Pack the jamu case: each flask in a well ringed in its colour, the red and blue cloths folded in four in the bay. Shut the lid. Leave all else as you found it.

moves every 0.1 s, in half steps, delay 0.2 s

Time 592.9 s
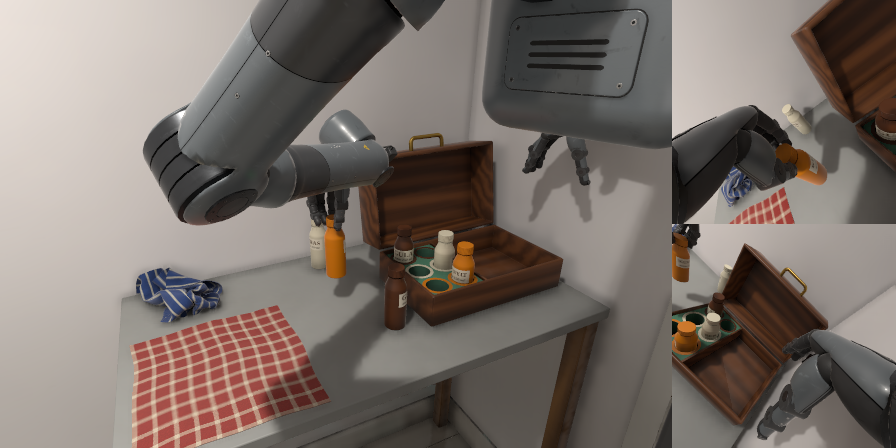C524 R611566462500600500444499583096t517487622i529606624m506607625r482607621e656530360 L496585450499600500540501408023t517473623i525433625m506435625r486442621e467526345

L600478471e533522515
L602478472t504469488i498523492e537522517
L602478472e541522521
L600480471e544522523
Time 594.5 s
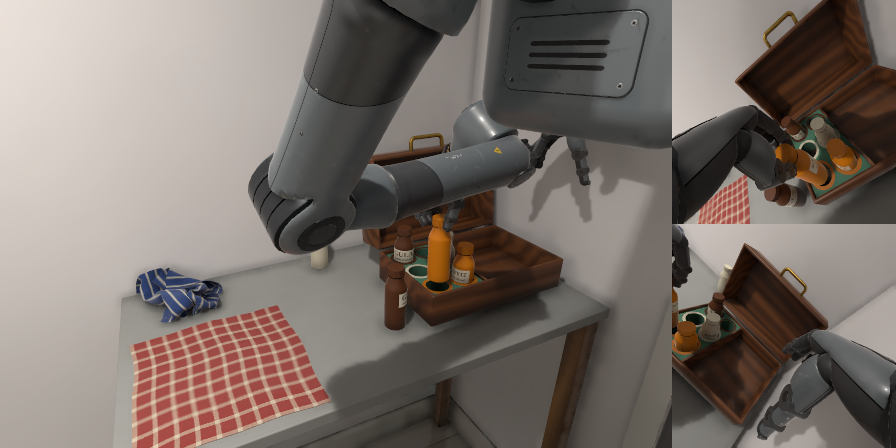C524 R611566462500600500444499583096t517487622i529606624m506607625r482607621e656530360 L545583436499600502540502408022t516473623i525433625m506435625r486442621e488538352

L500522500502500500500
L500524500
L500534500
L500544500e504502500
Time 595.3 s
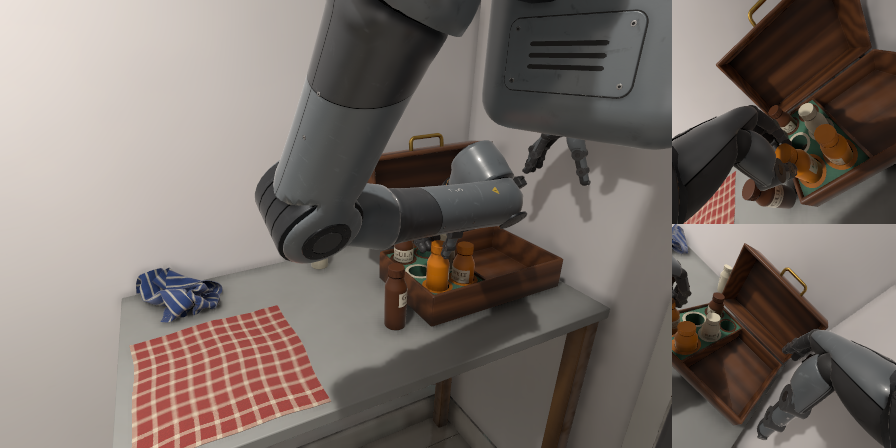C524 R611566462500600501444499583096t517487622i529606624m506607625r482607621e656530360 L545598436499600503540503408022t517473623i525433625m506435625r486442621e490540351

hold
hold
L498504500
L498504500
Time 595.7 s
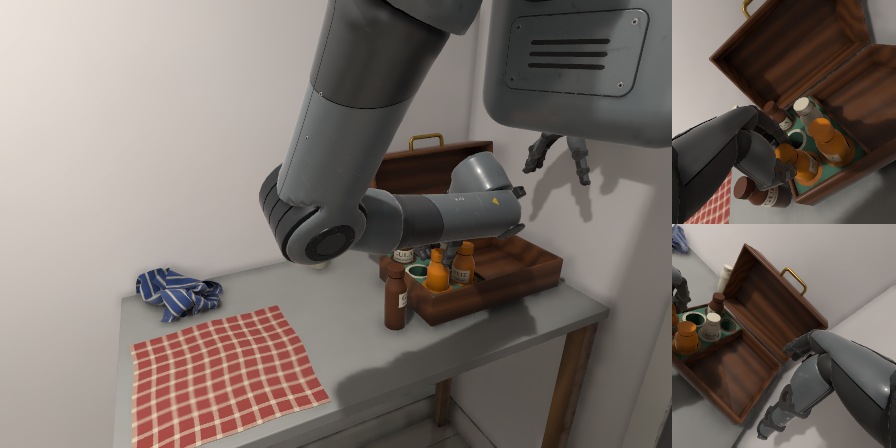C524 R611566462500600501444499583096t517487622i529606624m506607625r482607621e656529360 L545600436499600503540504409022t517473623i525433625m506435625r486442621e490540350

Lt504477492i499517494m500508497
Lt501492498i499506498m500503499
L498502498t500501500i500499500m500499500r500499500
Lt500501500i500499500r500498500
L498498500t500501500i500498500m500498500r500497500
L498480500500498500500t500502500i500498500m500498500r500497500
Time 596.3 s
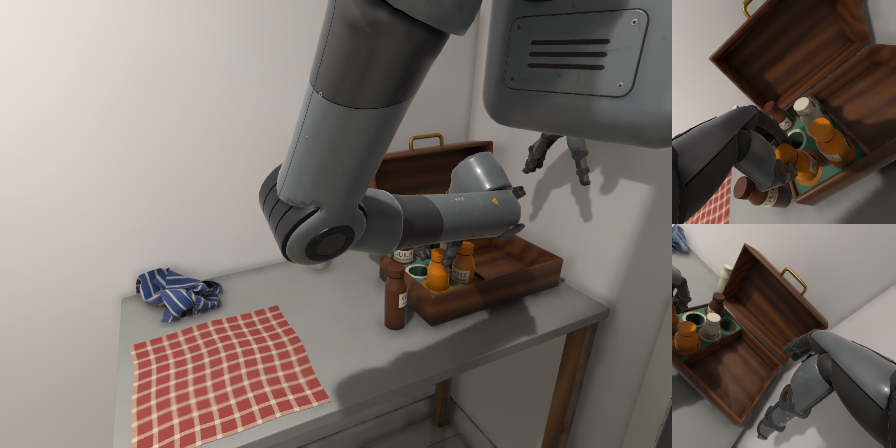C524 R611566462500600501444499583096t517487622i529606624m506607625r482607621e656530360 L545600436499600503540503409026t517475623i525432626m506434625r486441621e490540350

L496462502t500505500i501494500m500494500r499493500
L481448515502494496500t500509500i501491499m500490500r499486500
L461446533505488492500t500513500i501488499m500486500r498482501e479488506
L438468551507484490500t500511500i501490499m500488499e477486510
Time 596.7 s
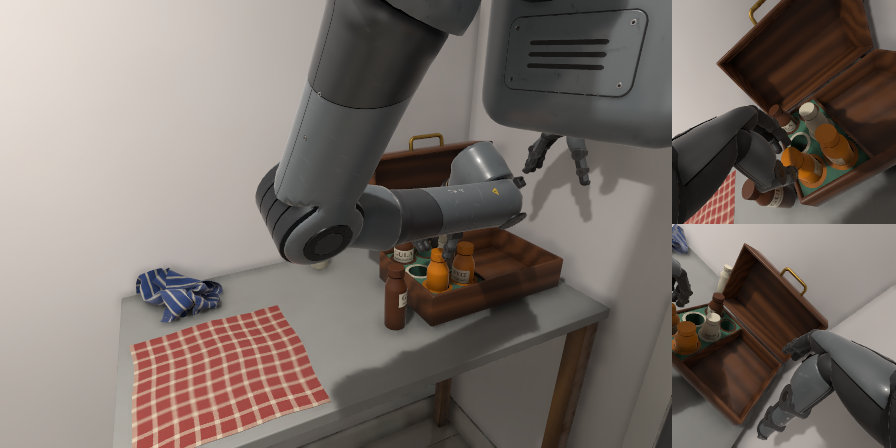C524 R611566462500600501444499583096t517487622i529606624m506607625r482607621e656530360 L544593437500600504542504410037t517480623i526426625m506428625r486433621e489539350

L421494566507482490500m500493500r499489500e481486511
L414506572507482490500i500498500m500497500e487488511
L416508572507482488500e489488515
L418506570507482488500e493488519
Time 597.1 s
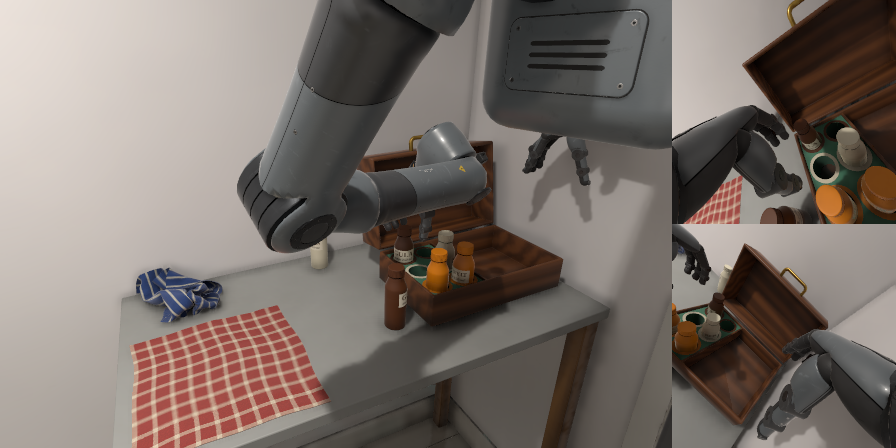C524 R611566462500600501444499583096t517487622i529606624m506607625r482607621e656530360 L530589449506599508553504415058t516490623i527416624m506416625r484418621e485537352

L416506570509480491500e496486524
L416506570509480491500
L418506570507482488500
L416508570507482488500
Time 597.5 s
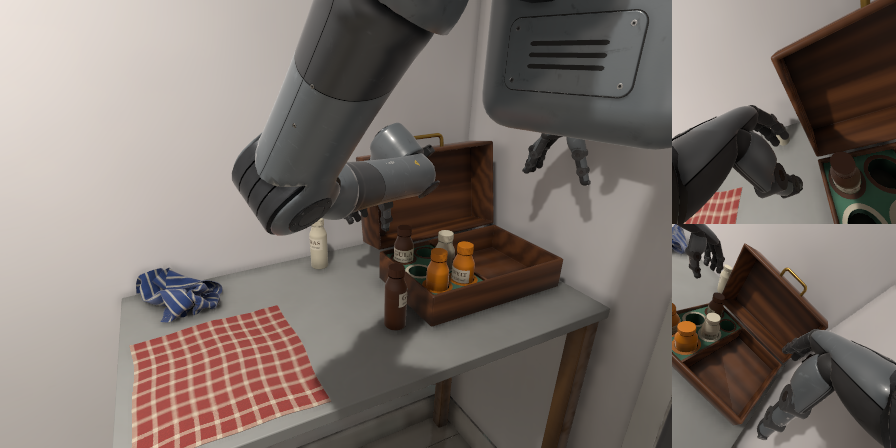C524 R611566462500600501444499583096t517487622i529606624m506607625r482607621e656530360 L510591466513598516566504425059t516491623i527416625m506416625r484416621e484533358

L418508570509480491500e511478543
L419506568509480491500
L427506563507484490500
L442506548507488492500
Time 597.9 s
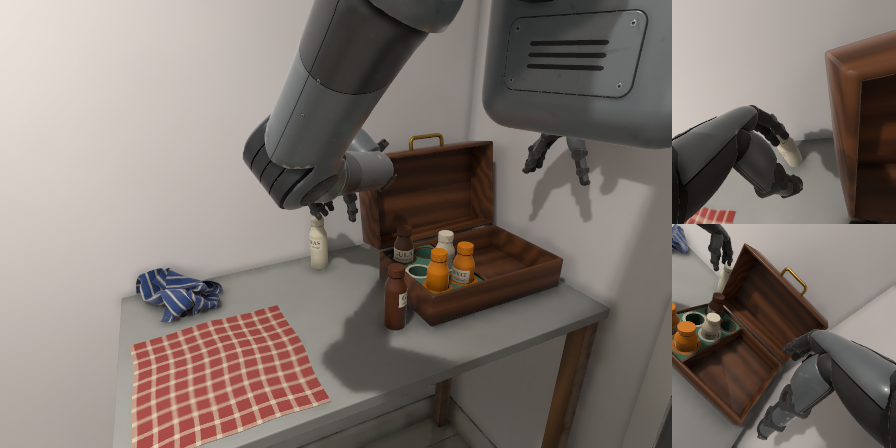C524 R611566462500600501444499583096t517487622i529606624m506607625r482607621e656530360 L492592482518596523576501435059t516491623i527416625m506416625r484416621e486529367

L461502533504490496500
L481500517
hold
hold
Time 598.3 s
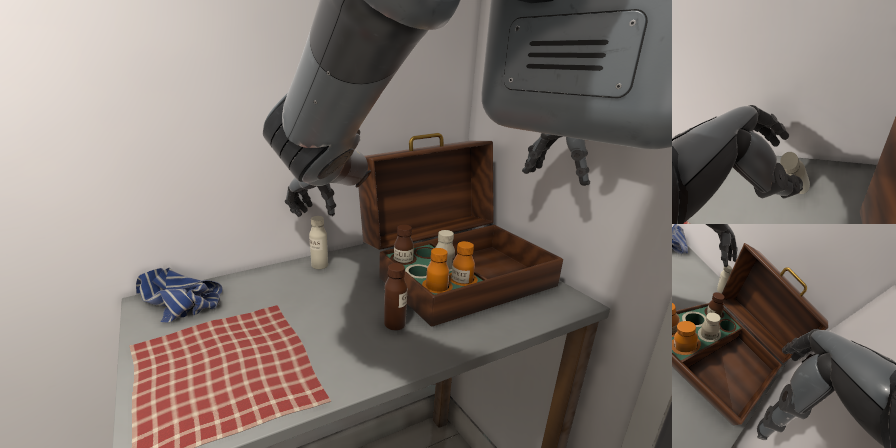C524 R611566463500600501444499583096t517487622i529606624m506607625r482607621e656530360 L482593490521594527581500441059t516491623i527416625m506416625r484416621e490525375

hold
L498512500t500496500i500503500m500503500r500503500
L498524502t500490500i499509500m500508500r501508500
L500532502t500487500i499512500m500512500r501512500
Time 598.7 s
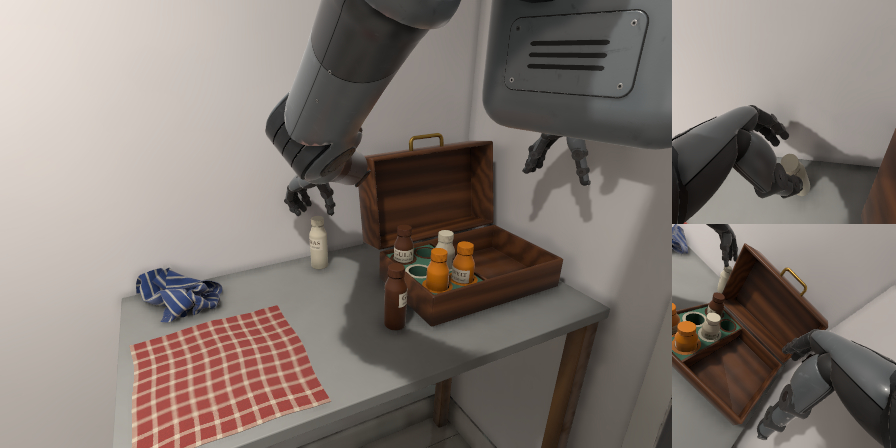C524 R611566462500600501444499583096t517487622i529606624m506607625r482607621e656530360 L482594490520594527581500441058t517491623i527417625m506416625r484416621e491525375

L498536500t500488500i499512500m500512500r501512500
L498534500t500490500i499512500m500512500r501512500
L498528502t500491500i499511500m500512500r501511500
Lt500491500i499505500m500506500r500505500
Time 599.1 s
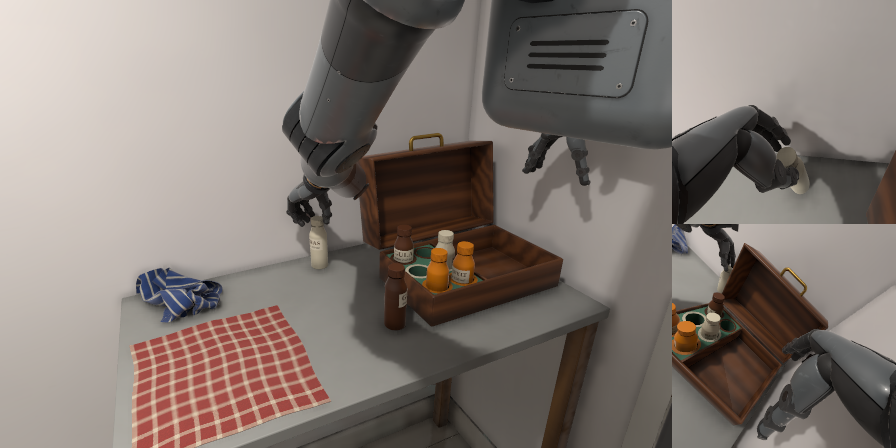C524 R611566462500600501444499583096t517487622i529606624m506607625r482607621e656530360 L482601490520594527581500441029t516476623i526431625m506431625r485431621e497524378

L500504498t501494499i500504499m500501499r500505500
L500504498t503478493i499512496m500504497
Lt505465485i498521492m500510495
Lt505462482i498524490m500512495
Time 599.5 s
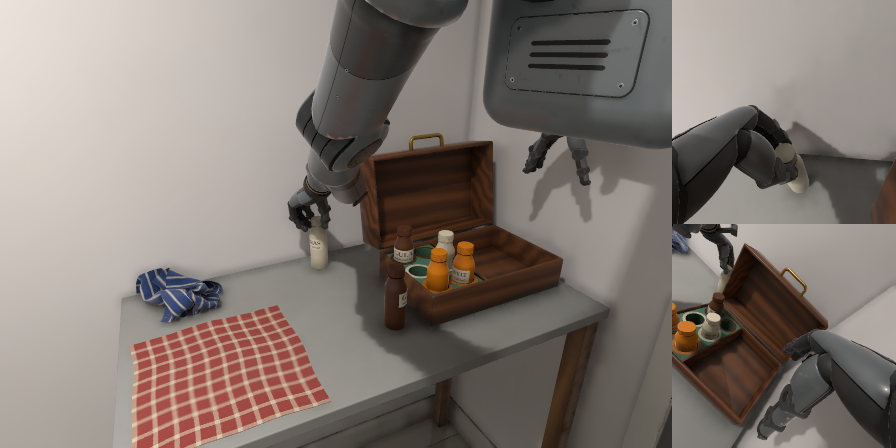C524 R611566462500600501444499583096t517487622i529606624m506607625r482607621e656530360 L482603490520594527581500441024t517474624i525433625m506434625r486438621e499524380

Lt505462482i498527489m500515494r500501500
Lt506463483r500503500
hold
L500498500
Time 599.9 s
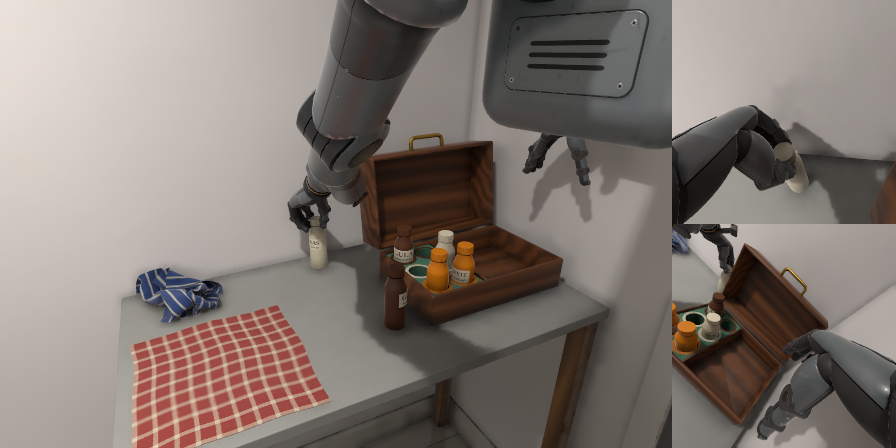C524 R611566462500600501444499583096t517487622i529606624m506607625r482607621e656530360 L482603491520594527581500441021t515471623i525434625m506434625r486440621e499524380

L500484498
L505468492t507464484i498526490
L518460469e440522447
L534460442t507466485i498525491m500514495e437532427
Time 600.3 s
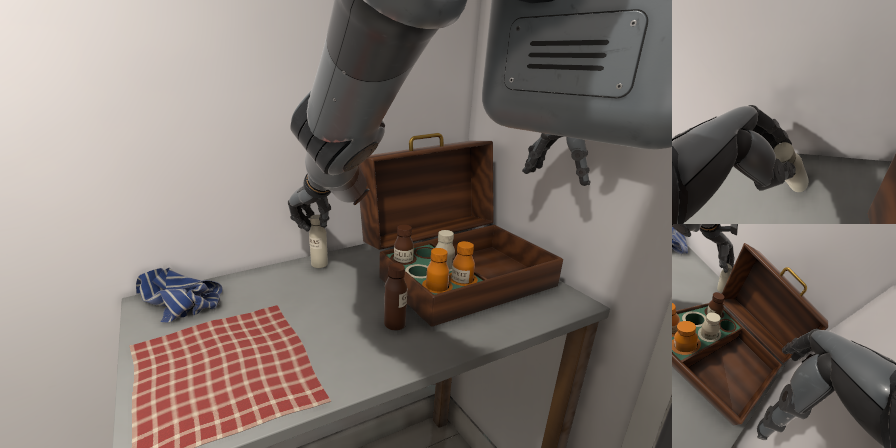C524 R611566463500600500444500583096t517487622i529606624m506607625r482607621e656530360 L482600490520594527581500441021t515471623i525434625m506434625r486442621e495525376

L544460423e450534418
L551458416t507467486i498524491e462532417
L558460418t507468487i498523491m500513495e475526428
L566462425t507469488e487524439
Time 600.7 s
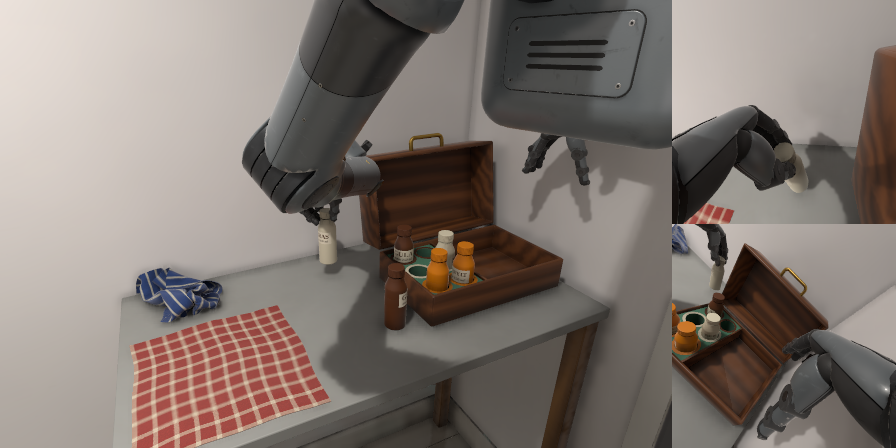C524 R610566462500600500444499583096t517487622i529606624m506607625r482607621e656530360 L491591475520594528581500441021t515472623i525434625m506434625r486442621e483532359

L573460433t506470488i498522492m500512495e497520454
L581460442t506471489e509518467
L588460454e521516484
L595462463i498521492e530516500
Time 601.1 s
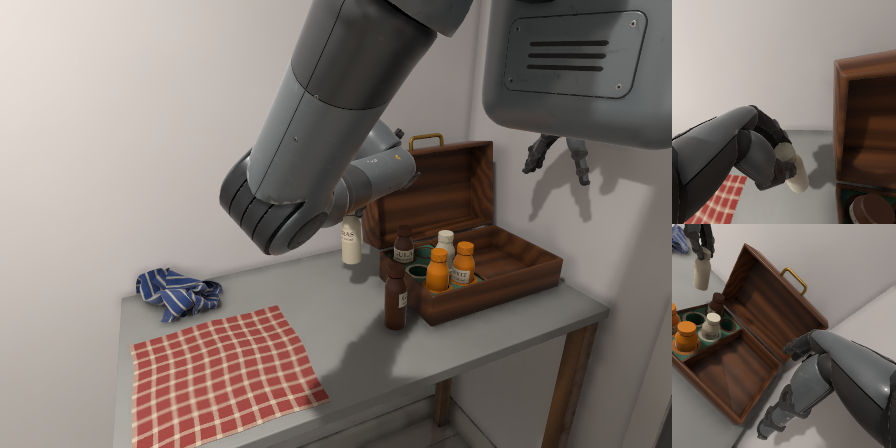C524 R611566462500600500444499583096t517487622i529606624m506607625r482607621e656530360 L507583460520594528581500441022t516472623i525434625m506434625r486442621e483537348

L600462471e537514513
L602462480e543514519
L589482485e543512519
L577508486e539510513
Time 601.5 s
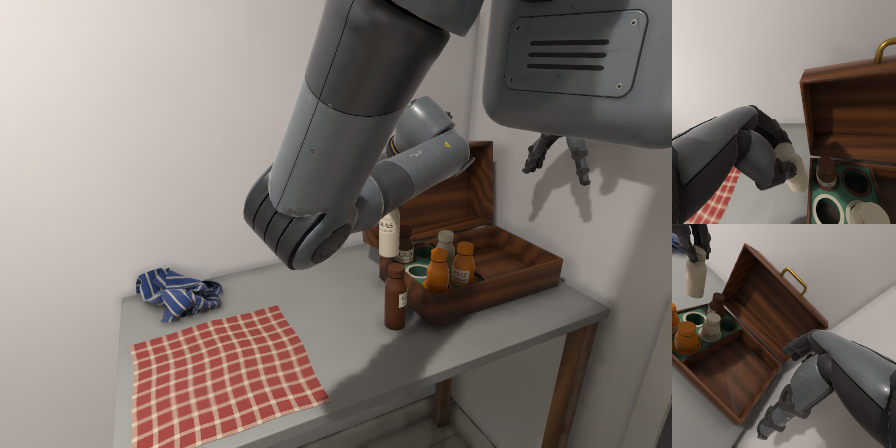C524 R611566462500600500444499583096t517487622i529606624m506607625r482607621e656530360 L528575453520594527581500441022t516472623i525434625m506434625r486442621e490540349

L545528489e526506504
L516536495e510504499
L500526498
L498510500
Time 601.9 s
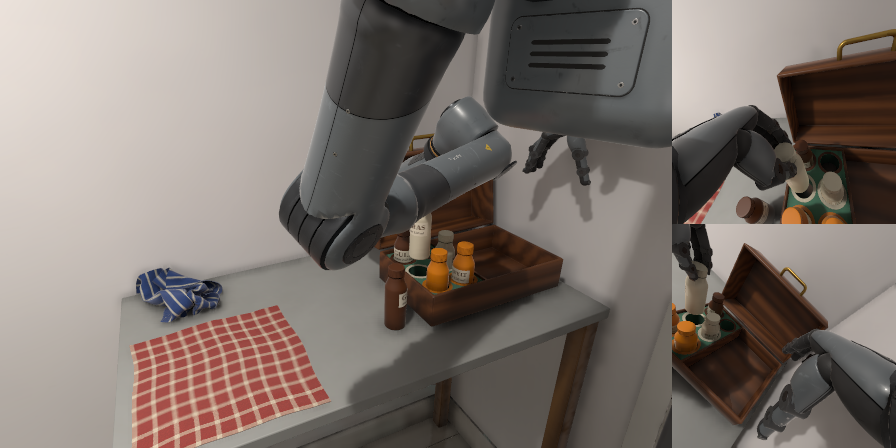C524 R611566462500600501444499583096t517487622i529606624m506607625r482607621e656530360 L539579451520594527581500441022t517472623i525434625m506435625r486442621e496542351

hold
hold
L502510498
L502522498502500500500
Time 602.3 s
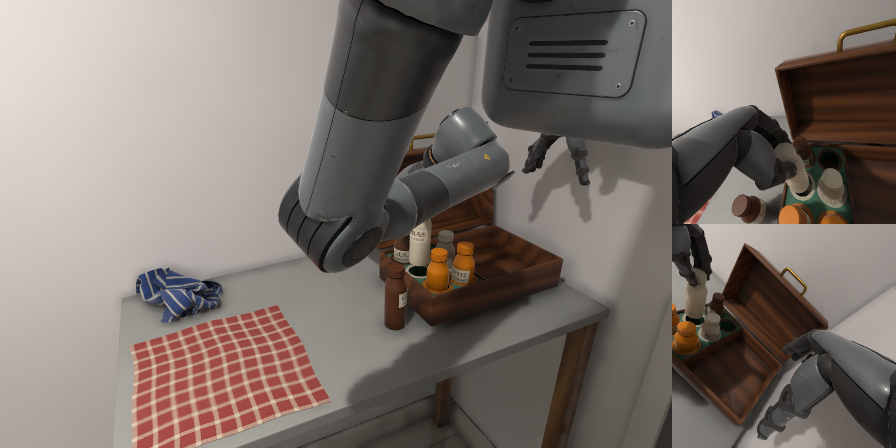C524 R611566462500600500444499583096t517487622i529606624m506607625r482607621e656530360 L539581451520594527581500441022t517472623i525434625m506435625r486442621e496542350

L500526498
L500522498
L500522500
L502526500502500500500
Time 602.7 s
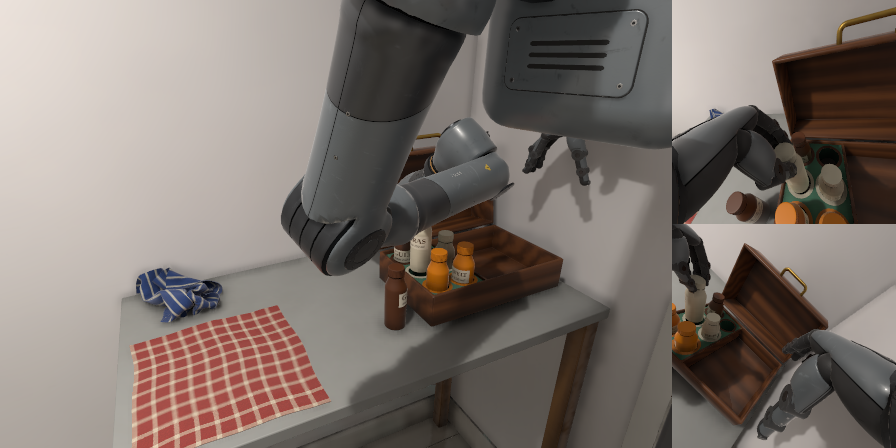C524 R611566462500600500444499583096t517487622i529606624m506607625r482607621e656530360 L539586451520594528581501441022t517472623i525434625m506435625r486442621e497543349

L500536498
L500544498e502500500
L500544500
L498538500
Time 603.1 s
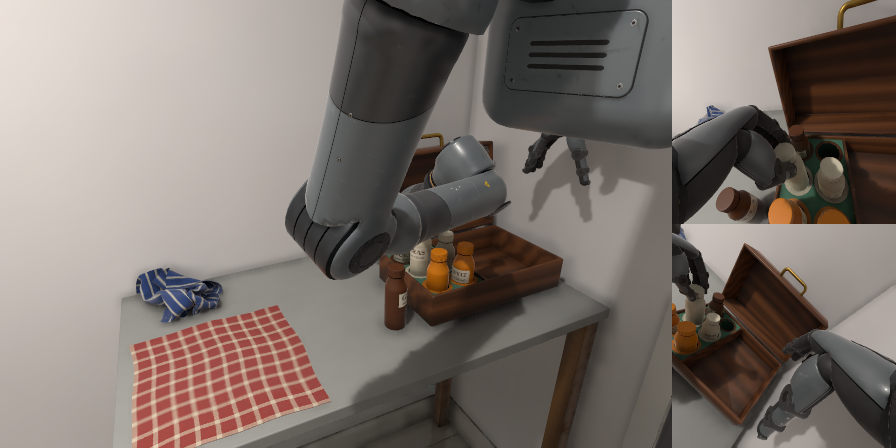C524 R611566462500600501444499583096t517487622i529606624m506607625r482607621e656530360 L539594451520594529581501441022t517472623i525434625m506435625r486442621e498543349

L500530498
L500520498
L500508500
hold
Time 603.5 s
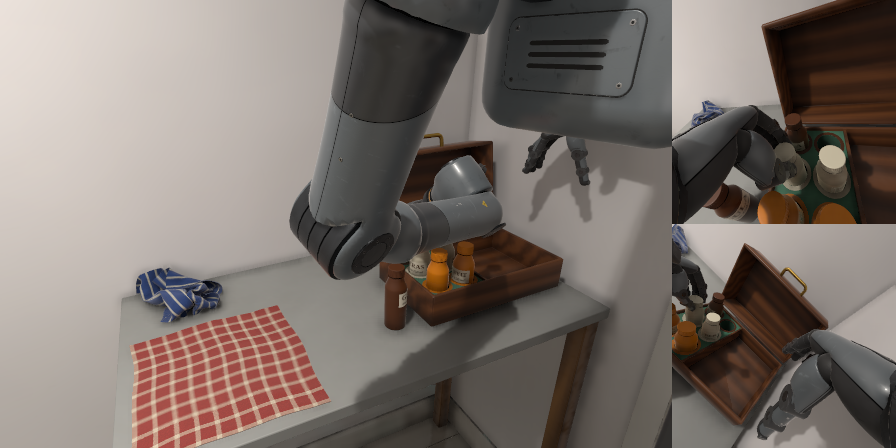C524 R611566462500600500444499583096t517487622i529606624m506607625r482607621e656530360 L539601451520594529581501441022t517472623i525434625m506435625r486442621e499543349

hold
hold
Lt502484496i499512497m500506498
Lt499500500i500501500m500501500
L498500498t500501500i500499500m500499500r500499500
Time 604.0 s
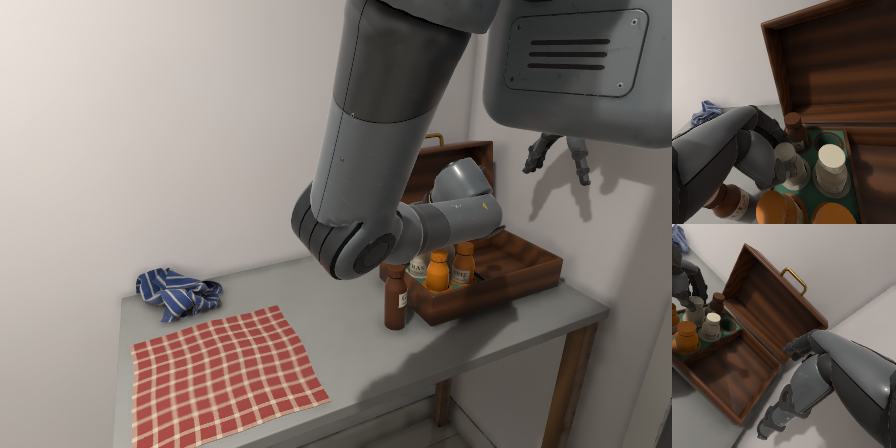C524 R611566462500600501444499583096t517487622i529606624m506607625r482607621e656530360 L539601451520594529580501441022t517473623i525434625m506435625r486442621e499543349

L498498498t500501500i500498500m500498500r500498500
L498484498498500500500t500501500i500498500m500497500r500497500
L498466498496502502500t500502500i500498500m500497500r500496500
L491450487491506507500t500507499i501493499m500492499r499487500e480494502
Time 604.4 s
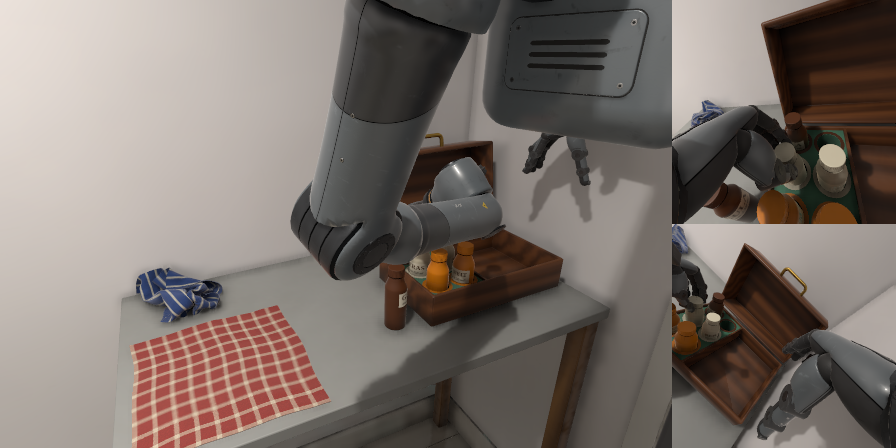C524 R611566462500600500444499583096t517487622i529606624m506607625r482607621e656530360 L539599450520594528581501441028t516476624i526431625m506432625r486440621e499543349

L480446470487508513500t500512500i501489499m500488500r498482500e470492496
L464470447481510517500t500514500i501487499m500486499e461494479
L451502430479514518500t500509500i501491500m500491500r499487500e457494465
L447516426477514518500e455492460
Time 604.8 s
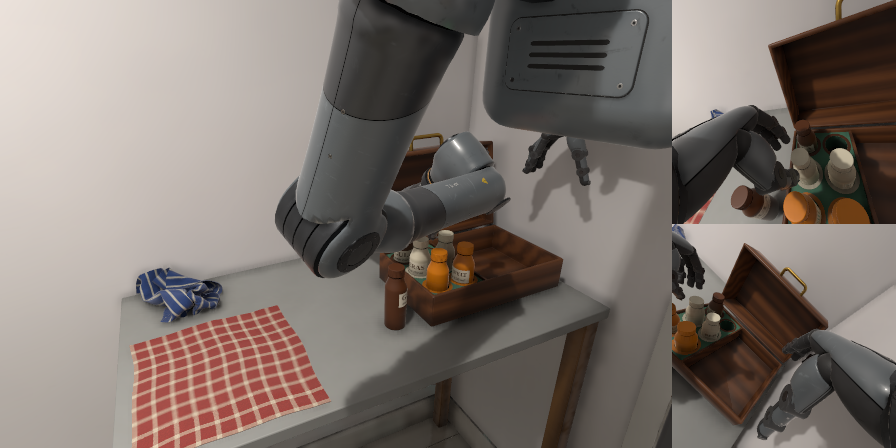C524 R611566462500600500444499583096t517487622i529606624m506607625r482607621e656530360 L536590446515597521578502437045t516484623i526422625m506422625r485426621e495542348

L453516430479512516500i500499500e461490465
L464514445483510513500
L477508464489508509500
L489504483494504506500
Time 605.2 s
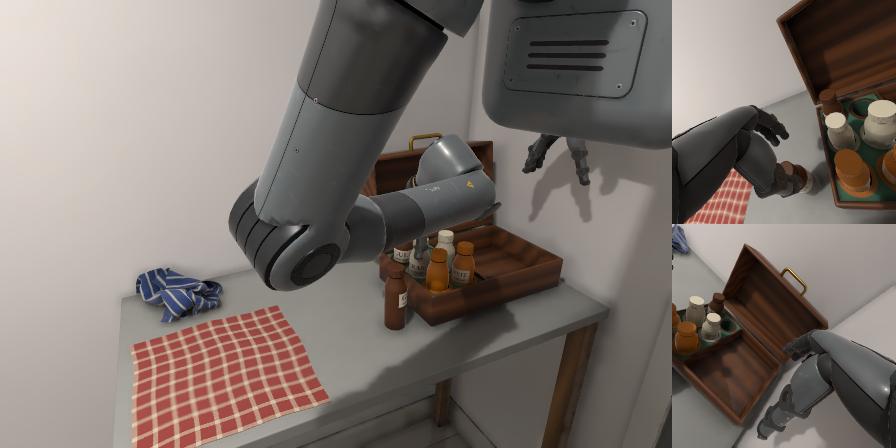C524 R610566462500600501444499583096t517487622i529606624m506607625r482607621e656530360 L524593428502600503570500429058t516490623i527416625m506416625r484416621e484540339

L496502496
hold
hold
L500510500t500494500i499505500m500505500r500505500
L500520500
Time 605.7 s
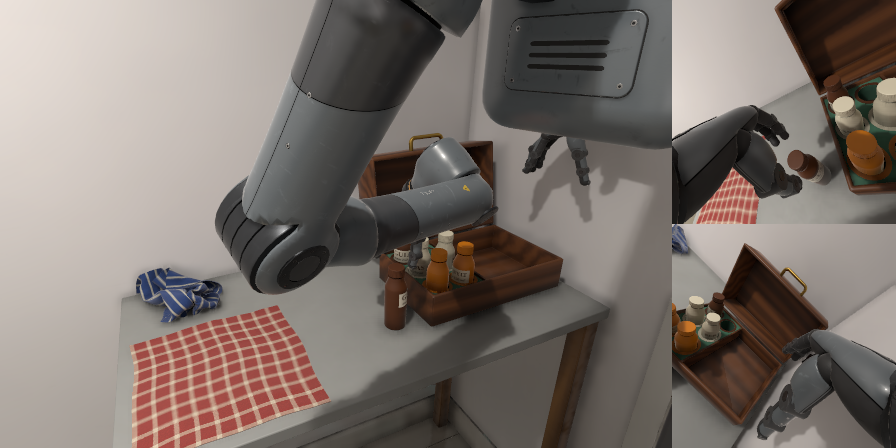C524 R611566462500600500444499583096t517487622i529606624m506607625r482607621e656530360 L523594426500600500569500428058t516490623i527416625m506416625r484416621e483540338

L500530502t500494500i500505500m500505500r500505500
L502534502t501499500i500501500m500501500r500504500
L500530502t501490499i500506499m500503499
L500524502t500499500i500502500m500502500
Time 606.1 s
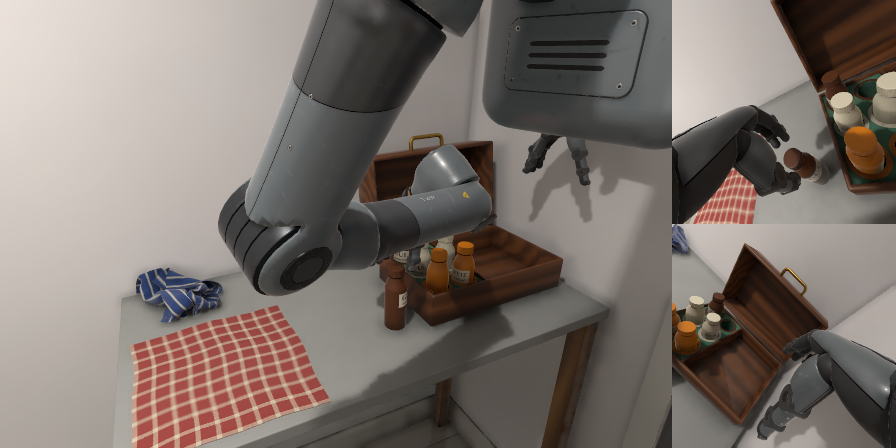C524 R611566462500600501444499583096t517487622i529606624m506607625r482607621e656530360 L523599426500600500569500428047t516485623i526421625m506421625r485421621e484541338

L500514500t500493500i500504500m500503500
Lt501483497i499510499m500507499
Lt500502500i500500501m500501500
Lt500507501
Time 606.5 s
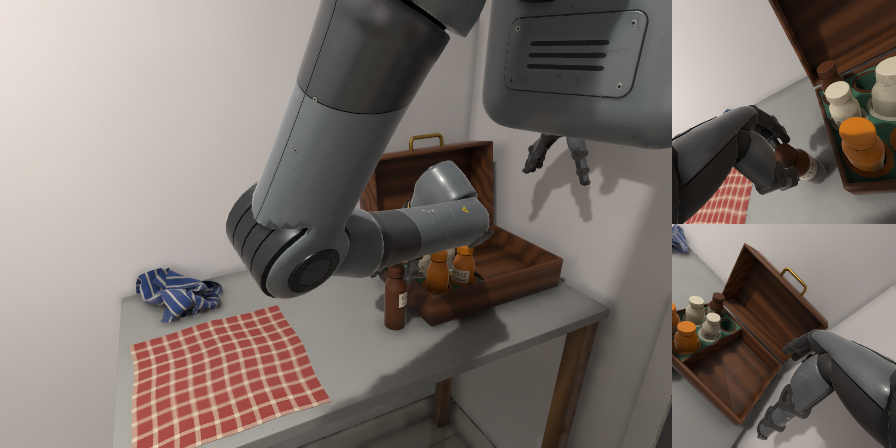C524 R611566462500600501444499583096t517487622i529606624m506607625r482607621e656530360 L523603427500600500569500428038t517479623i526425624m506424624r485423621e485541338

Lt500512502i500495501
Lt500505501i500498500
Lt500497500i500505499m500503500r500503500
Lt500490499i499512499m500508500r501509500
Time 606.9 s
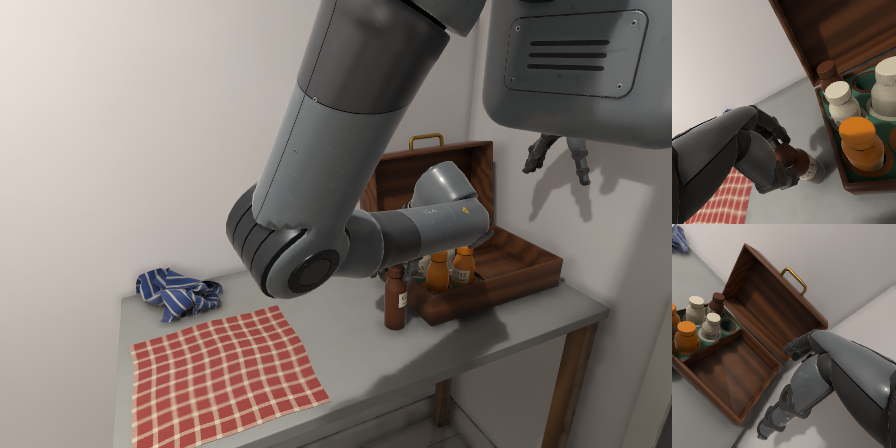C524 R611566462500600501444499583096t517487622i529606624m506607625r482607621e656530360 L523603427500600500569500428042t517483624i526424625m506425624r485423621e485541338

Lt500487500i499513500m500512500r501512500
Lt500489500i499507500m500511500r501512500
Lt500502500i500499500m500505500r501506500
Lt501493498i499507498r501506499
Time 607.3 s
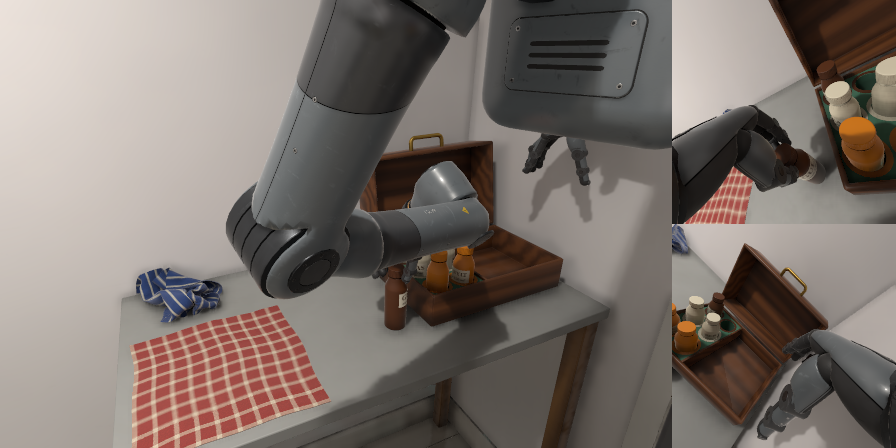C524 R611566462500600501444499583096t517487622i529606624m506607625r482607621e656530360 L523603427500600500569500428027t517476624i525433625m506432625r485431621e485541338

Lt503476492i499516495m500505497
Lt504461485i498524492m500510496
Lt505458481i498526490m500511495
Lm500512495r500501500
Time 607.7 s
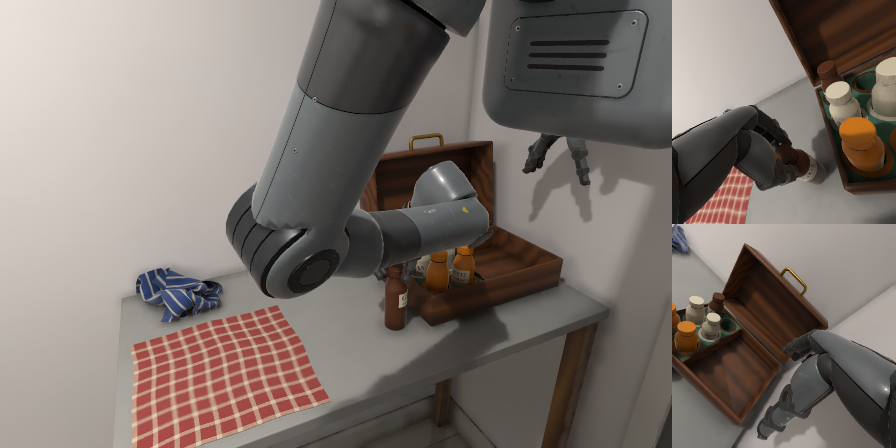C524 R611566462500600500444499583096t517487622i529606624m506607625r482607621e656530360 L523603427500600500569500428023t516474623i525434625m506435624r486440621e485541338

Lt508460482i498527489m500513494
Lt509462483m500514494
Lt509463484i498526490
L500498500t508466486i498525491m500513495
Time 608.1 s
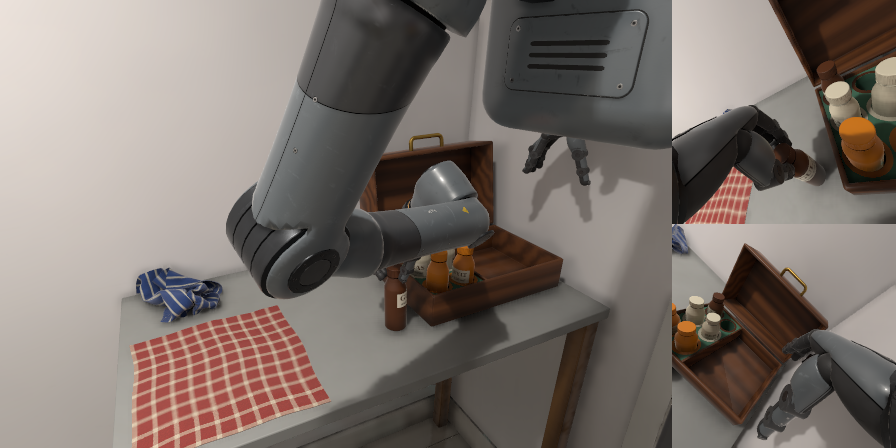C524 R611566462500600501444499583096t517487622i529606624m506607625r482607621e656530360 L523603426500600500569500428022t514472623i525434625m506434625r486441621e485541338

L500482500t508467487i498524491m500512495e494496506
L498462504t508468487i498523491e487492507
L495440518502510504500t507469488i498523492e483486515
L494422532501520508500m500511496e476480526
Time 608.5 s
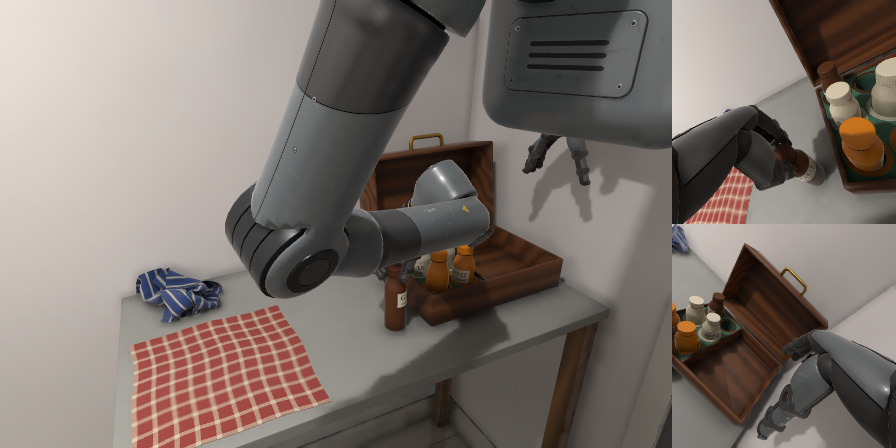C524 R611566462500600500444499583096t517487622i529606624m506607625r482607621e656530360 L523600427500600500569500428022t515473623i525434625m506435625r486441621e484540338

L493416544501528510500t506469489i498522492e471474536
L496418554501532510500e471470542
L508422559504534506500t506470489e476470546
L522424560504536500500t505471489m500510496e482470549
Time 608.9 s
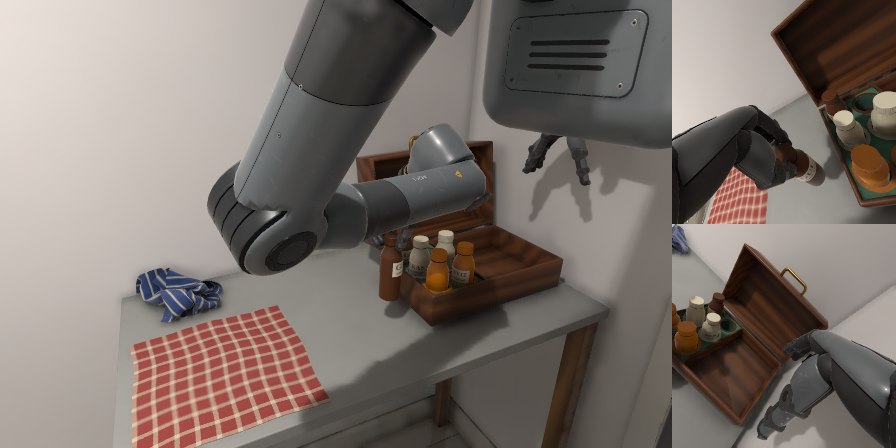C524 R611566462500600501444499583096t517487622i529606624m506607625r482607621e656530360 L521586433495600501559504419022t516473623i525433625m506435625r486441621e480537343

L538430559504536496500e492472550
L547432562504534494500e500472552
L554438560505534492500t505470489e504472552
L554442560505534490500
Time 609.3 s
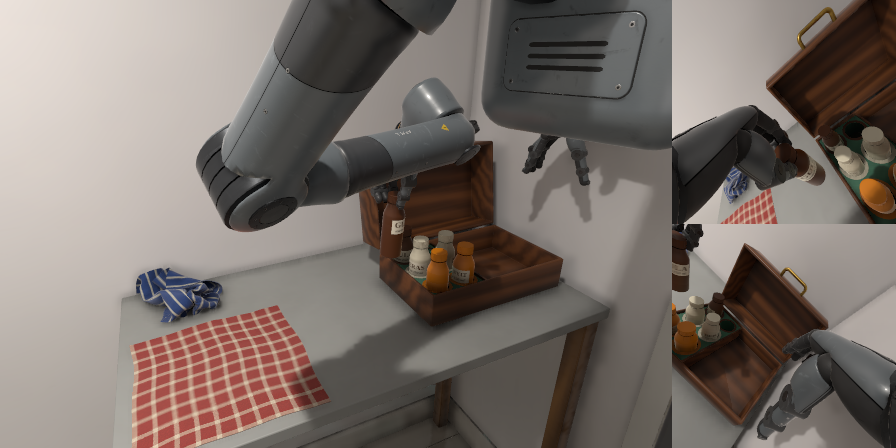C524 R611566462500600501444499583096t517487622i529606624m506607625r482607621e656530360 L525570446495600505536507407022t516473623i525433625m506435625r486441621e476530354

L552460558503536492500
L546486556500536496500
L538526549498534500500
L533560541496534502500
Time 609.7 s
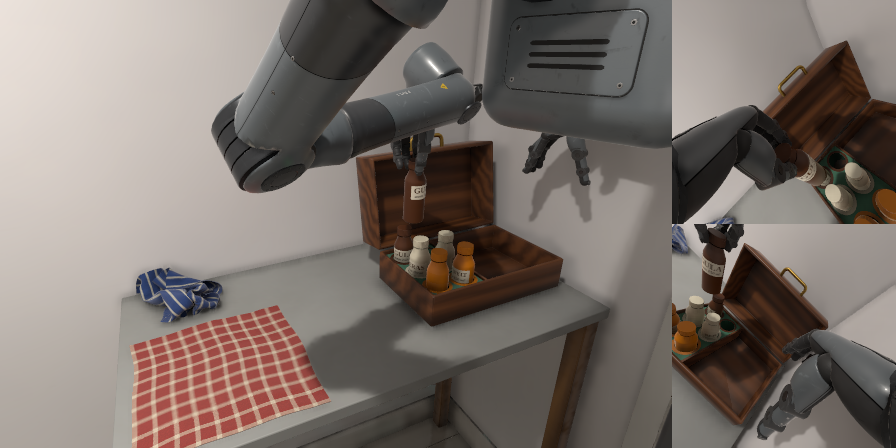C524 R611566462500600501444499583096t517487622i529606624m506607625r482607621e656530360 L539558461502600507507507400022t516473623i525433625m506435625r486441621e479523368

L529580536494532504500
L524582530494528504500
L516568521496522504500e526492526
L509548513496514504500
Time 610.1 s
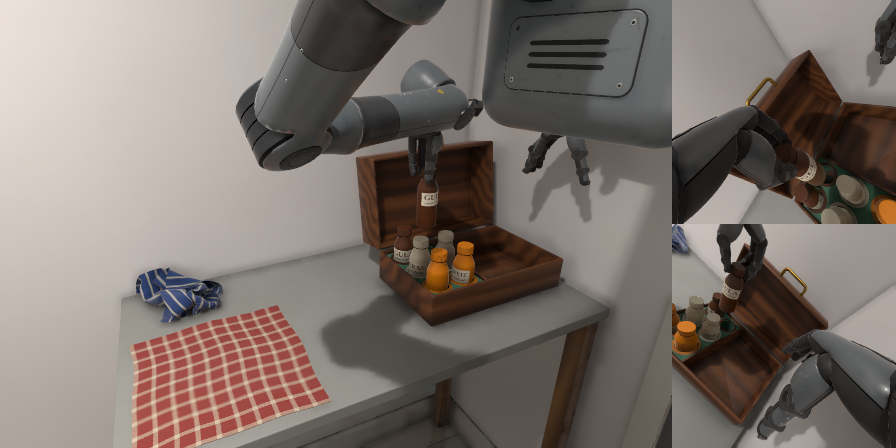C524 R611566462500600501444499583096t517487622i529606624m506607625r482607621e656530360 L546571470502600502482503402022t516473623i525433625m506435625r486441621e485521375

L504526506498506502500
hold
hold
hold
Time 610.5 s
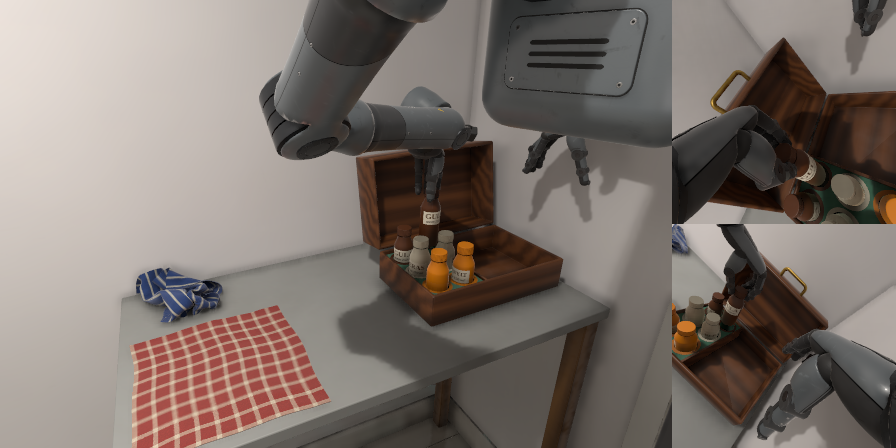C524 R611566463500600500444499583096t517487622i529606624m506607625r482607621e656529360 L548580473500600500472500404022t516473623i525433625m506435625r486441621e488520378

L494510500502500496500
L490520499504500494500
L492524499504500494500
L496522500
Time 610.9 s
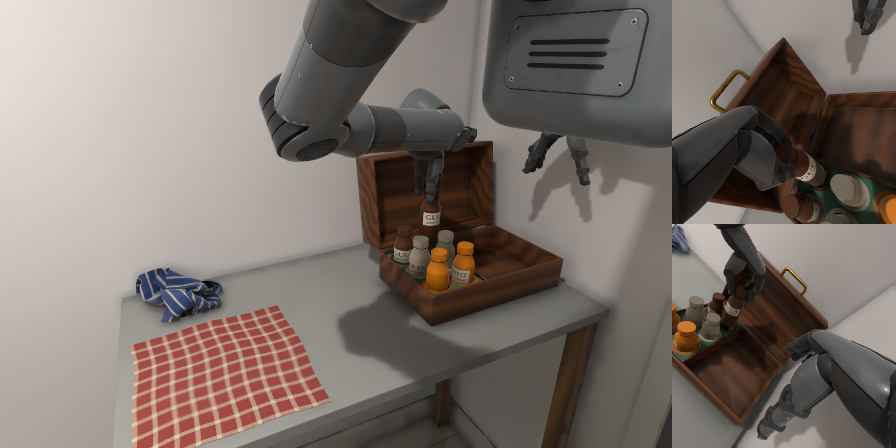C524 R611566462500600500444499583096t517487622i529606624m506607625r482607621e656529360 L548581473501600500472501404022t516473623i525433625m506435625r486441621e488521377

L498522498
L500526500
L500536500
L500544500
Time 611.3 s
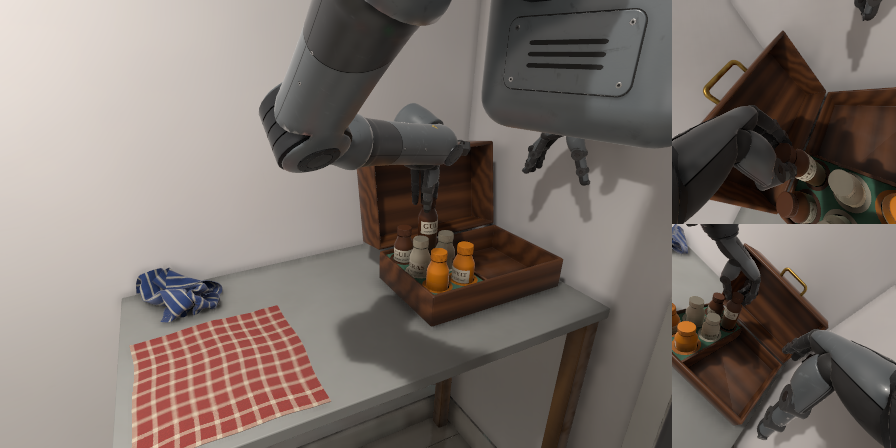C524 R611566462500600501444499583096t517487622i529606624m506607625r482607621e656529360 L546587473504600502473503404022t516473623i525433625m506435625r486441621e489524375

L500544498
L500538500
L500528500
L500520498
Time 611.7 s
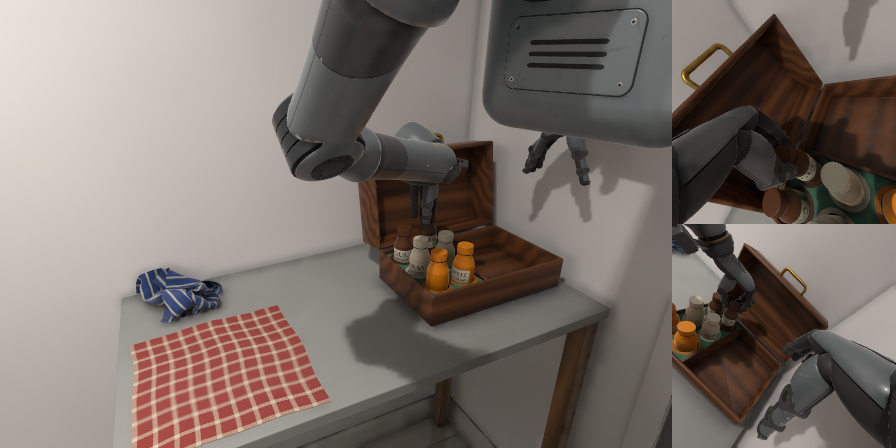C524 R611566463500600500444499583096t517487622i529606624m506607625r482607621e656529360 L546596473503600502472503404022t516473623i525433625m506435625r486441621e492526374

hold
L500502500
hold
hold
